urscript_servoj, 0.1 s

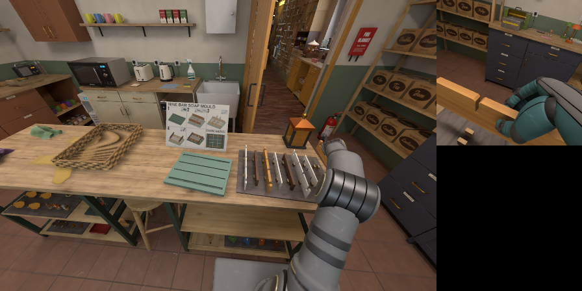R joints 27 35 -4 76 -39 32 103, 580 -348 142, 52 -4 -85, -7 -100 0, 8, tips 13 31 103, 18 51 104, 3 51 102. Torso joints 522. Base. Head 5 39. Camera 25 165 646, 78 6 -63, 8 -100 0
servoj([0.4656, 0.6168, -0.0656, 1.3301, -0.6850, 0.5592, 1.8009])
rq_move(231)
set_thumb([0.013, 0.031, 0.103])
set_index([0.018, 0.051, 0.104])
set_middle([0.003, 0.051, 0.102])
set_torso([0.522])
set_base([0.000, 0.000, 0.0000])
set_head([0.0800, 0.6798])

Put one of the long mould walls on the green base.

servoj([0.4507, 0.5958, -0.0683, 1.3647, -0.6943, 0.5453, 1.8097])
rq_move(255)
set_thumb([0.014, 0.040, 0.099])
set_index([0.018, 0.045, 0.102])
set_middle([0.004, 0.046, 0.100])
set_base([0.000, 0.000, -0.0005])
set_head([0.0774, 0.6798])
